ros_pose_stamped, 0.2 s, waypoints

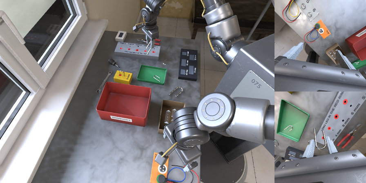R 205 -647 133, -3 0 -100, 4 -100 0, 38. L 457 -17 258, 0 0 -100, 0 -100 0, 110. Camera 623 72 846, -22 -51 -83, -90 44 -4
right_pose: {position: {x: 0.2053, y: -0.6474, z: 0.1326}, orientation: {x: 1.000, y: 0.018, z: -0.017, w: 0.001}}
right_gripper: {position: 0.0380}
left_pose: {position: {x: 0.4572, y: -0.0174, z: 0.2581}, orientation: {x: 1.000, y: 0.000, z: 0.000, w: 0.000}}
left_gripper: {position: 0.1100}

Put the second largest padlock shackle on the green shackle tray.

right_pose: {position: {x: 0.2142, y: -0.6365, z: 0.1283}, orientation: {x: 0.995, y: 0.083, z: 0.048, w: -0.002}}
right_gripper: {position: 0.0003}
left_pose: {position: {x: 0.4570, y: -0.0174, z: 0.2582}, orientation: {x: 1.000, y: 0.000, z: 0.000, w: 0.000}}
